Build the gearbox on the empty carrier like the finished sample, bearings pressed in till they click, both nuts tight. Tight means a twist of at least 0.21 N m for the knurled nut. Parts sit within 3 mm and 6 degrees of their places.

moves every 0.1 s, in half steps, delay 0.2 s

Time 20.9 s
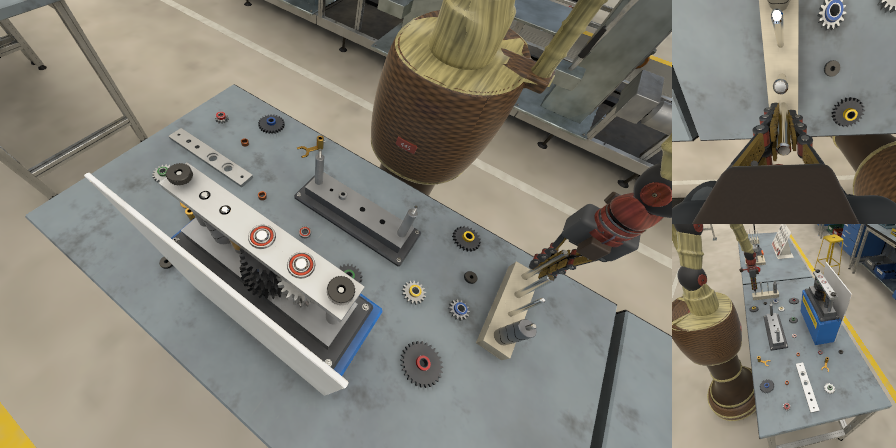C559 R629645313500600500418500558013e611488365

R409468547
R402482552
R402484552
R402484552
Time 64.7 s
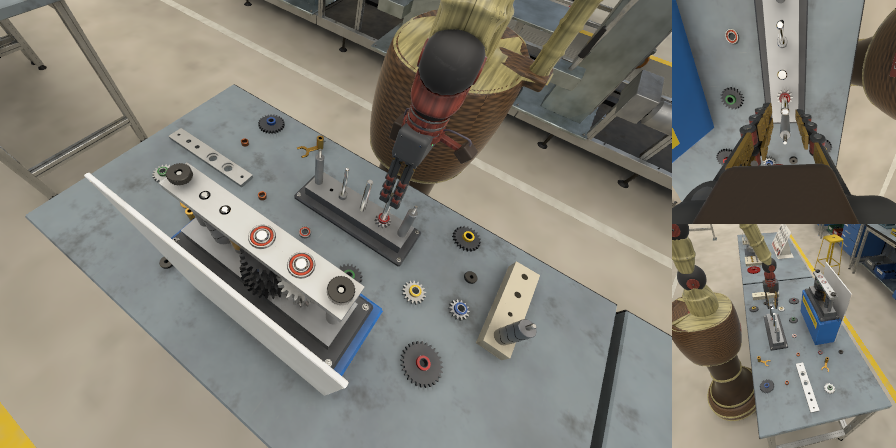C559 R546625344499600499558501582038e568466394

R520528394501500499500
R522532398
R521534403
R522534404
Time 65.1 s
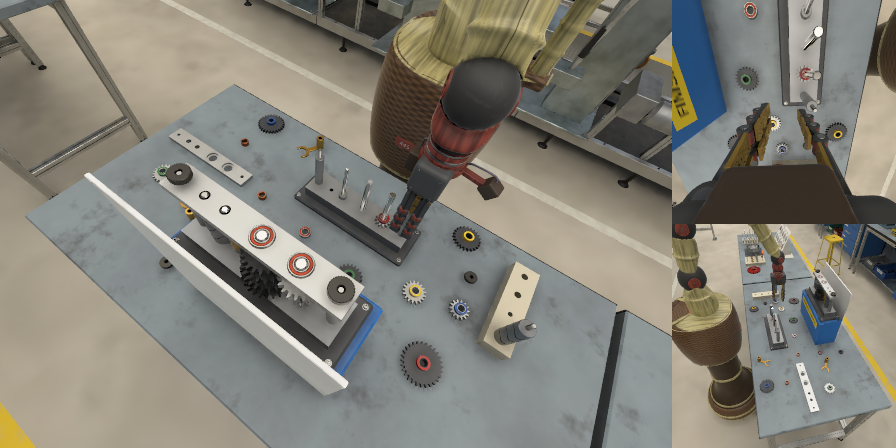C559 R550625323500600501558499582044e569471381

R521536403
R519536399
R519538399
R520538400
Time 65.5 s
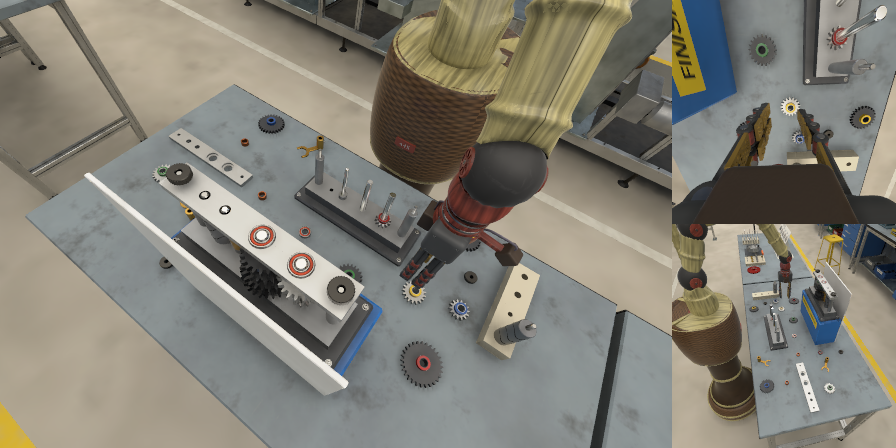C559 R555633301500600501558499582044e570483366

R521542403
R518548408
R516552420
R511550446
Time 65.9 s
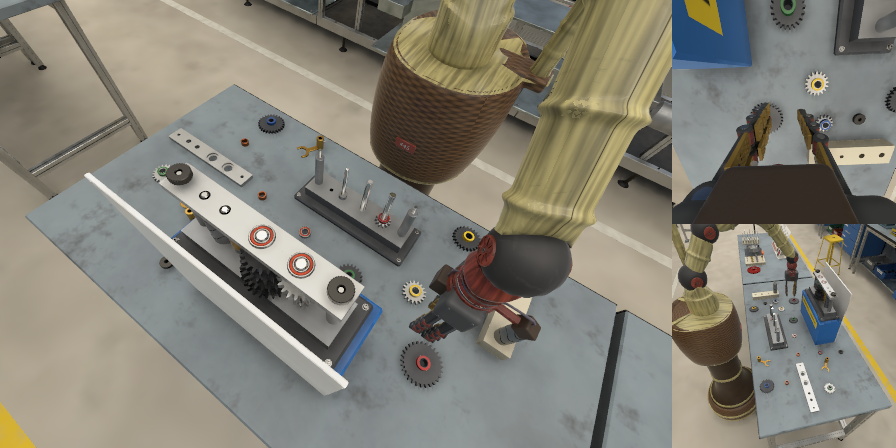C559 R559642279500600501558499582044e572497351

R506540470
R502522491
R500504500
hold
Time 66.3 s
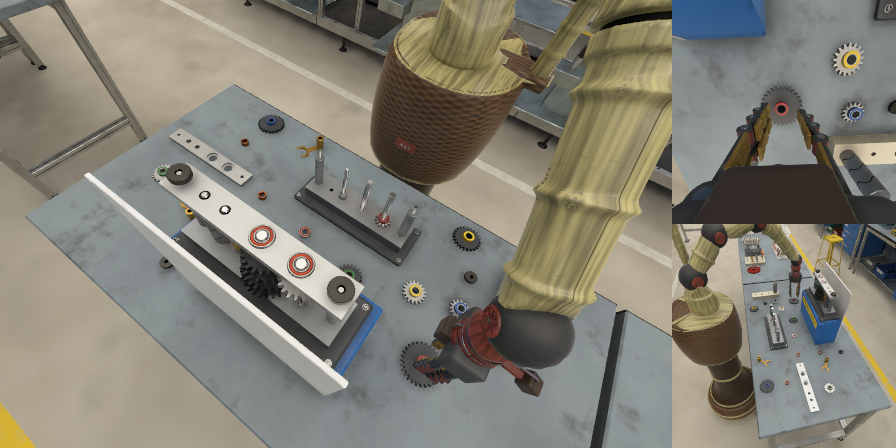C559 R562653266500600501558499582044e573511342

hold
R499522501
R497544500
R497548503
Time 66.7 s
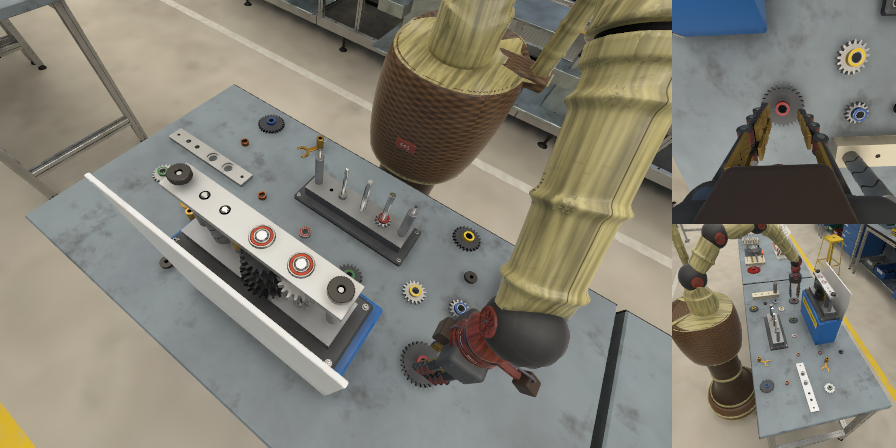C559 R562654266500600500558500582044e573511342

R499530501
R500514506
hold
hold
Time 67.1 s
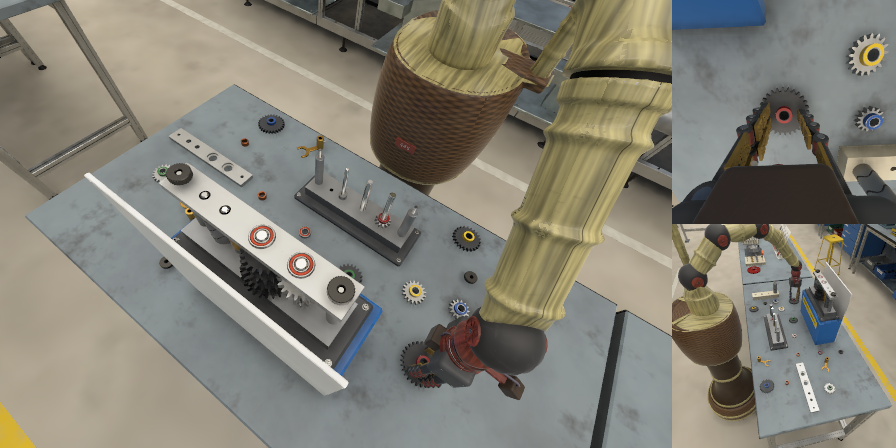C559 R562663265500600501558499582044e572518339

R500496503500500500460
R499496501500500500460
R499496501500500500460
hold
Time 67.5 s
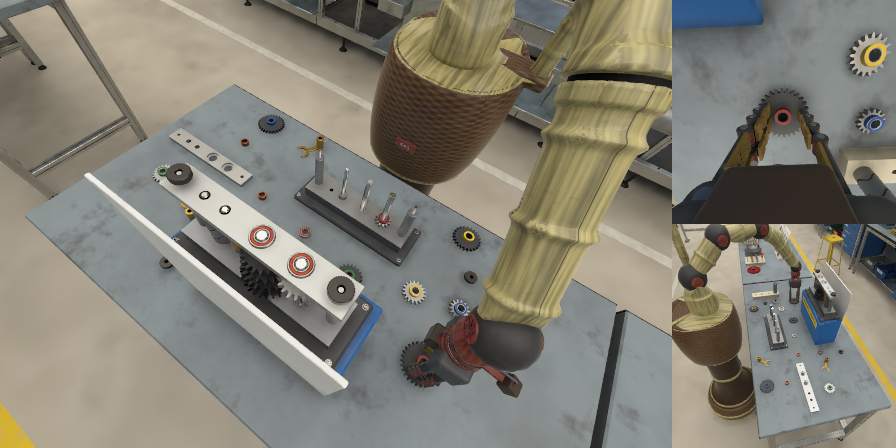C559 R562664266500600500558500582044e572519339

hold
R500496503500500500463
hold
hold
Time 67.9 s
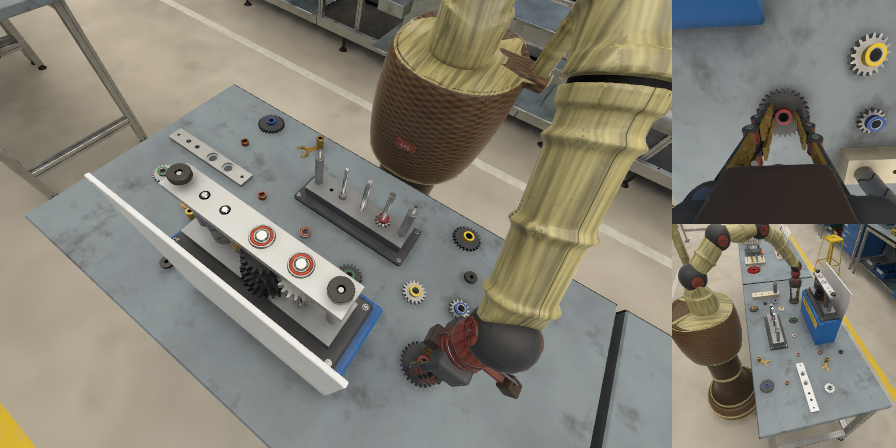C559 R562664266500600500558500582029e572519339

hold
hold
hold
hold
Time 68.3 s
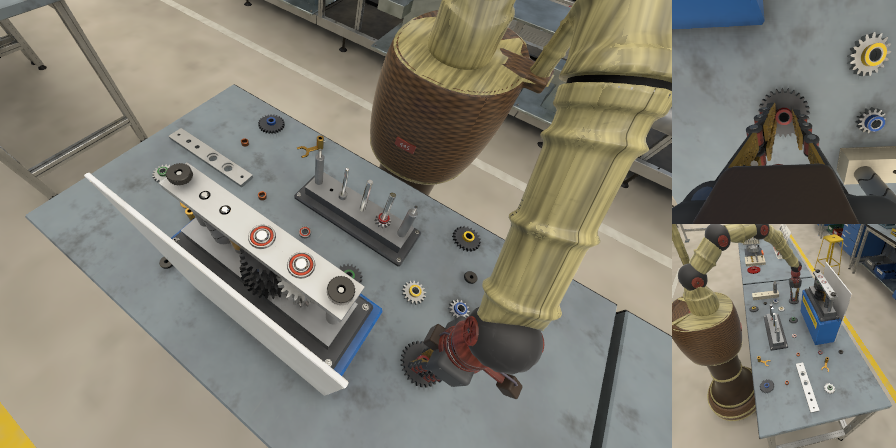C559 R562664266500600500558500582026e572519339

R499470507
R495444514
R482420535
R469416561
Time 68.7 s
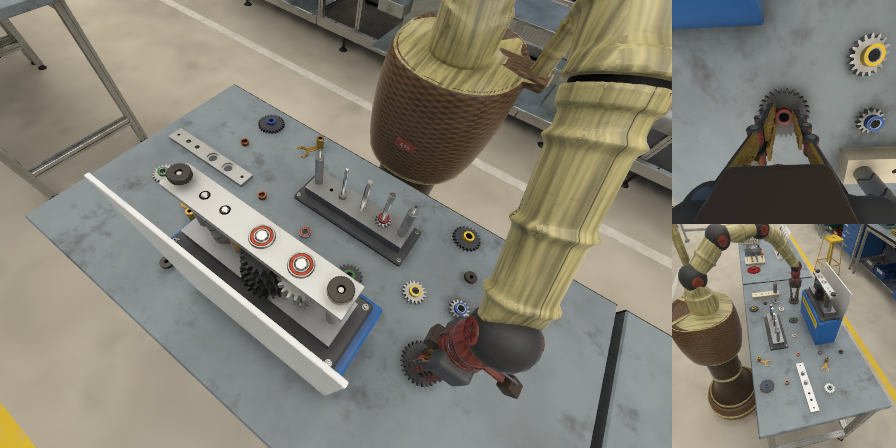C559 R562663266500600501558499582025e572518339

R459426581
R455440589
R454452593
R452456592
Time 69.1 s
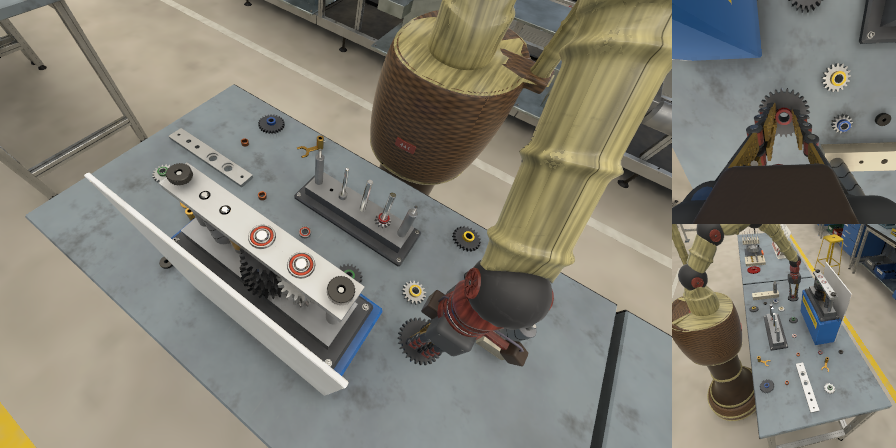C559 R556648277500600499558500582025e570501349

R452458594
R452460594
R451458596
R453458597
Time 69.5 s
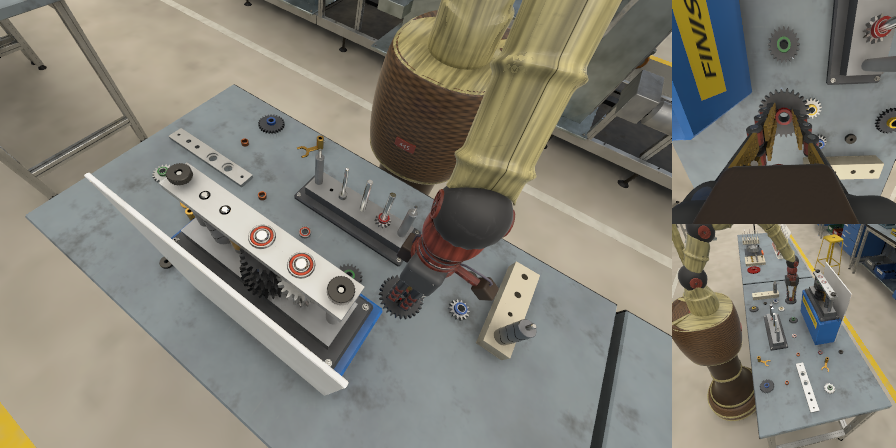C559 R546639296500600500558500582025e565489361

R451458596
R452460594
R451460596
R452460594
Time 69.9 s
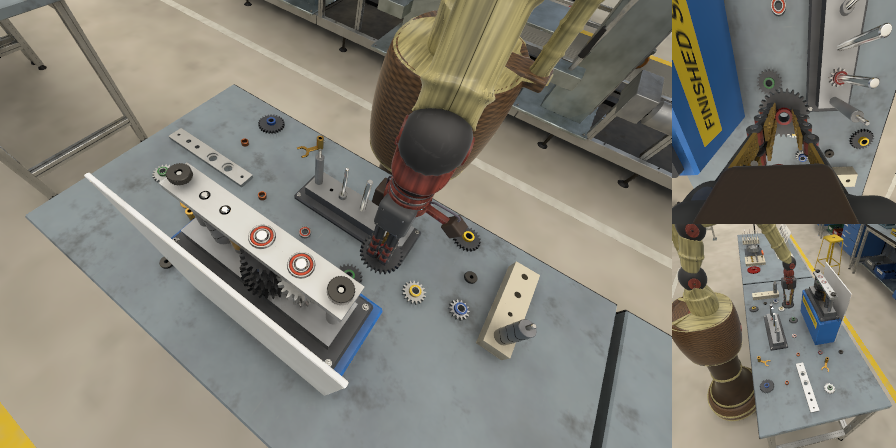C559 R536632316500600499558500582025e560478375

R454460593
R456464587
R464470570
R474476549
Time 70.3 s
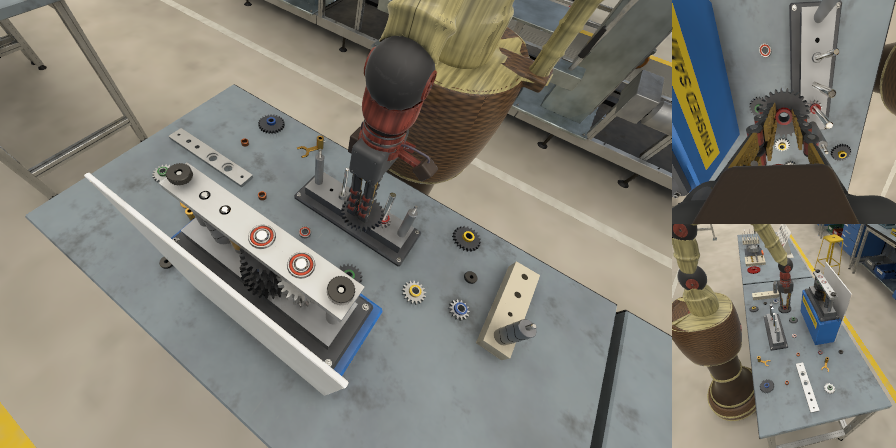C559 R526624335500600500558500582025e558470389

R484486526
hold
hold
R501494501
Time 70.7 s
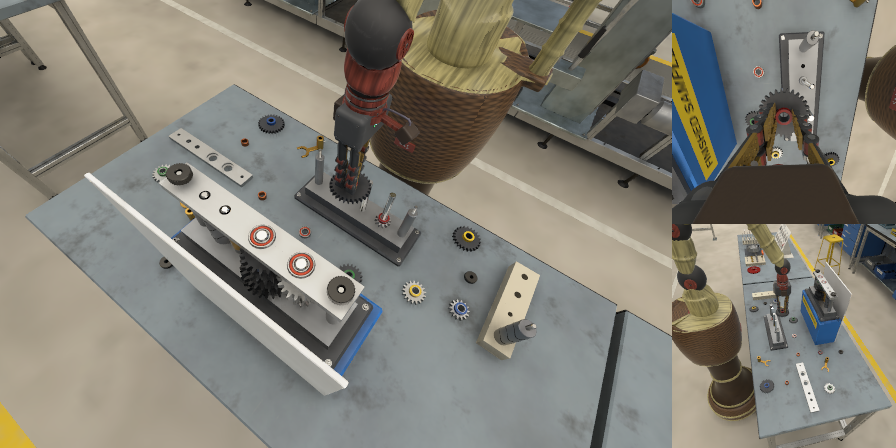C559 R520620346500600500558500582025e557467397

hold
hold
hold
R499494504
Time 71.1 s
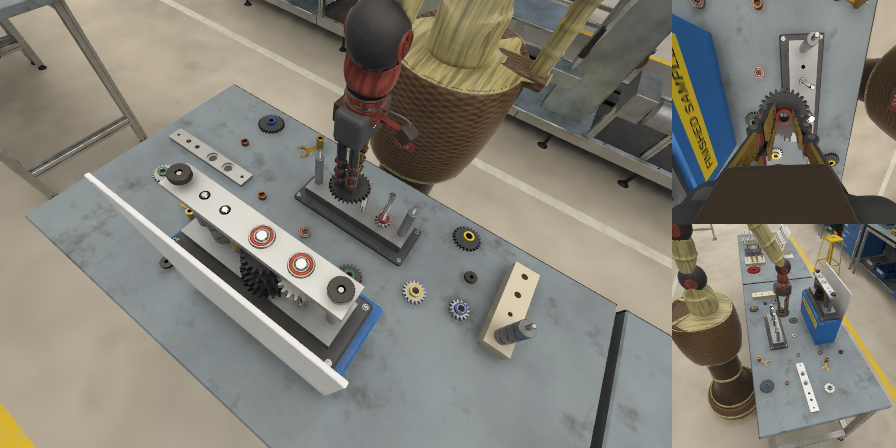C559 R520620346500600500558500582025e557467396

hold
hold
hold
R521496516500496500500
R541498529499494501500
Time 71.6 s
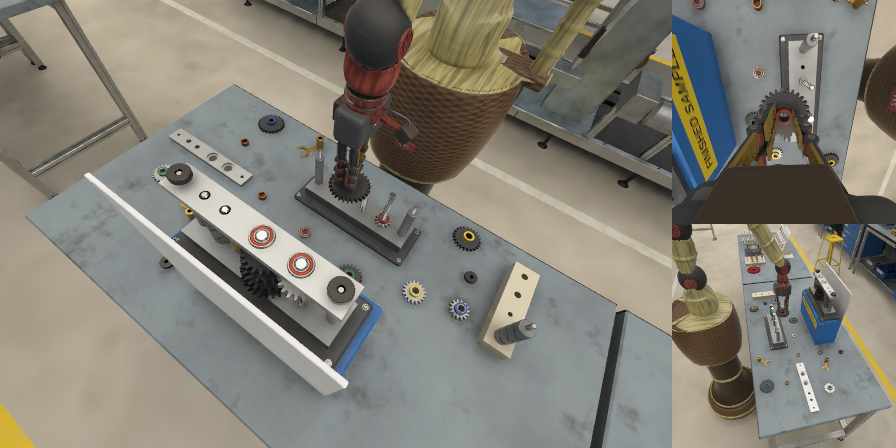C559 R520620346500600500558500582025e557467397

R554500538499492501500
R554502535499490499500
R537508525
R516512512
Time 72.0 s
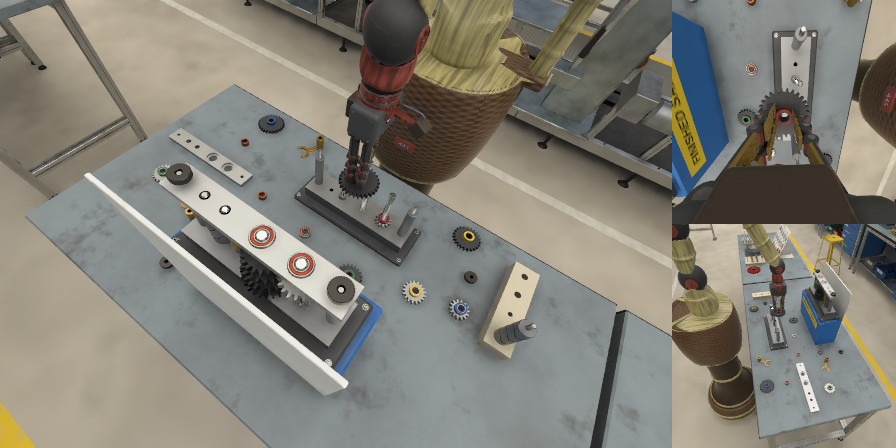C559 R527621351499600500555501584025e561465400

R503512506501498499500
R500512503
R500508503500500500500
R502506504
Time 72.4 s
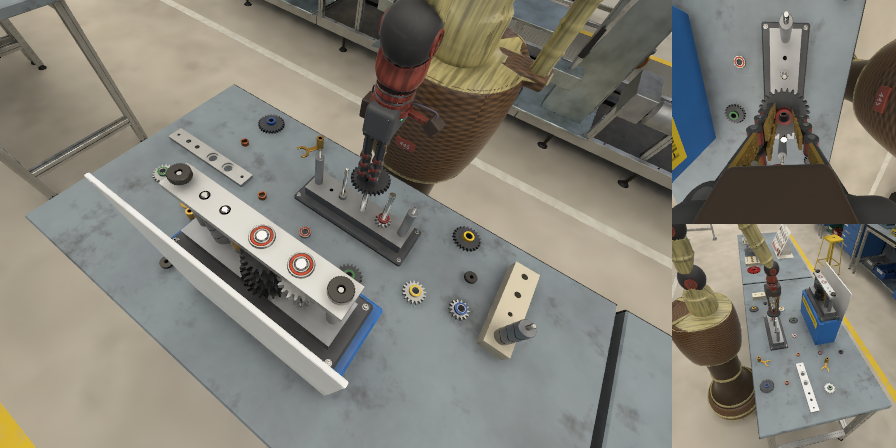C559 R532624354500600500552500586025e562465399

hold
hold
hold
hold
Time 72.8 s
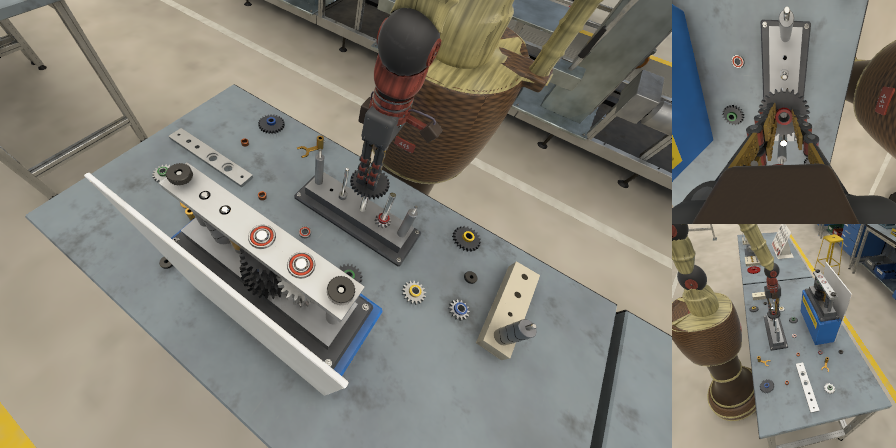C559 R533627354500600500552500586025e561466398

R499496501
R499498501
hold
hold
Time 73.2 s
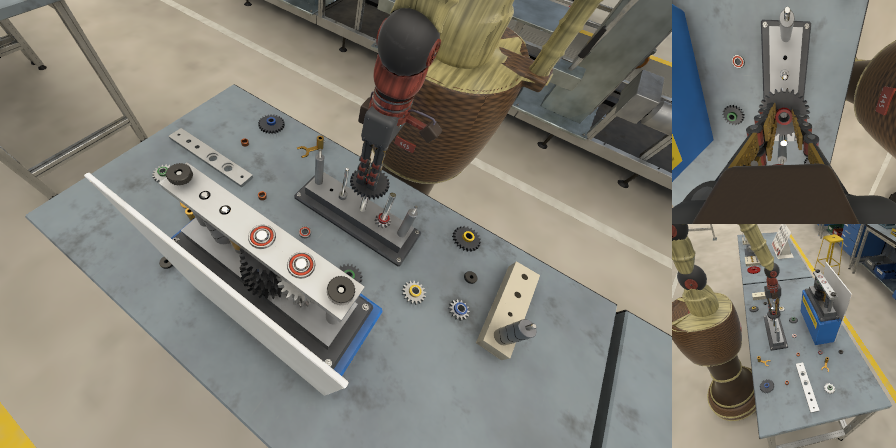C559 R532627354500600500552500586025e561466398

hold
R500518503
R500544503
R500562503
R499564501
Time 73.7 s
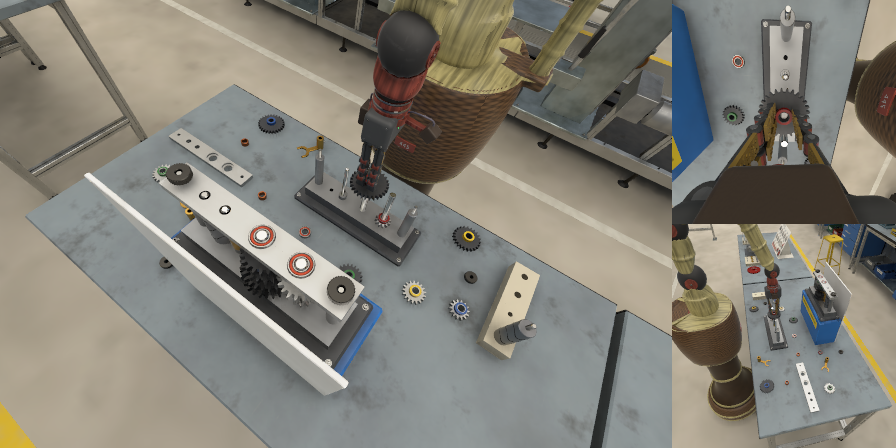C559 R532628354500600500552500586025e560468396

R499562504
R500556506
R502540504
R500526503
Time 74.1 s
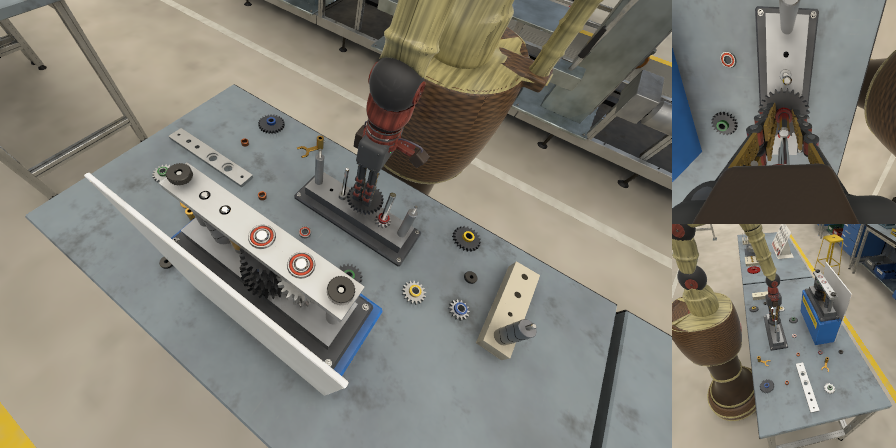C559 R532643354500600501552499586025e554477387

R499516501
R500514503
R500506503
hold
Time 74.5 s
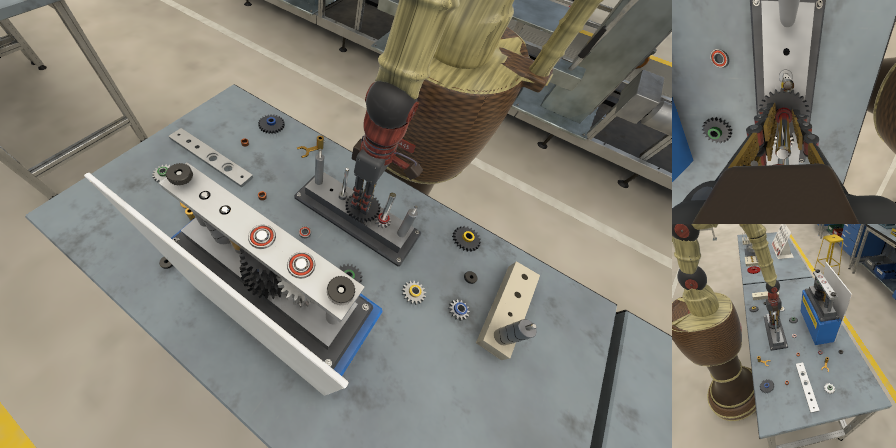C559 R532651354500600500552500586025e551483383

hold
hold
R500498503500500500514
R500498503500500500512
hold
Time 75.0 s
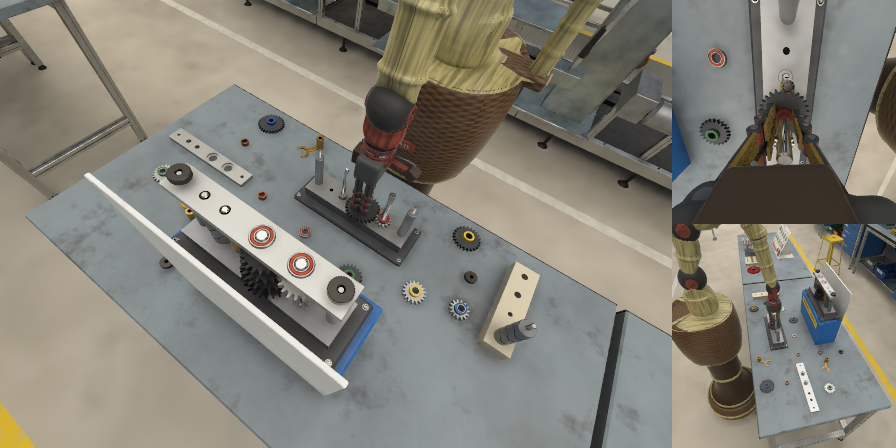C559 R532652354500600500552500586025e550484382

hold
hold
hold
hold
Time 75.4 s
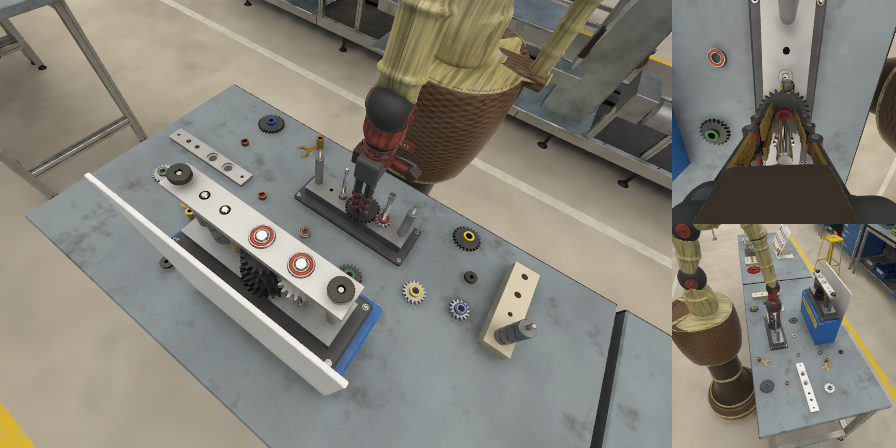C559 R532652354500600500552500586037e550484382

hold
R497472503
R497444503
R500416503
R503404506
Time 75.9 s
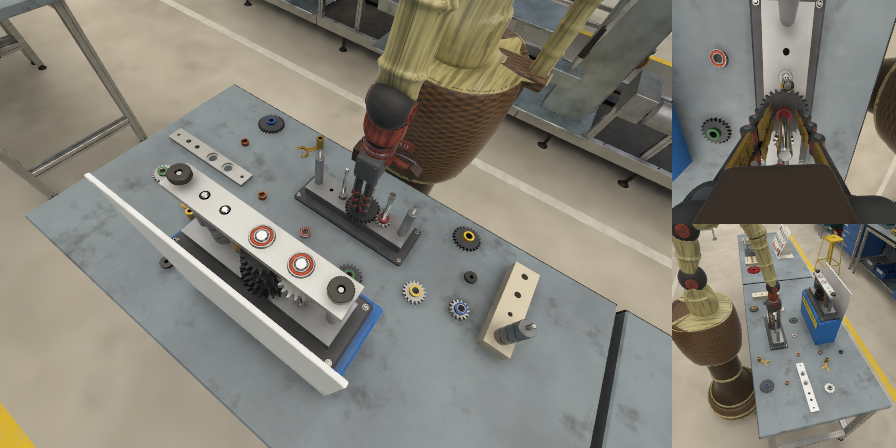C559 R532649354500600500552500586037e551483383

R499396504500508500500
R495402509500518500500
R486432530501542499500
R474468555501566499500
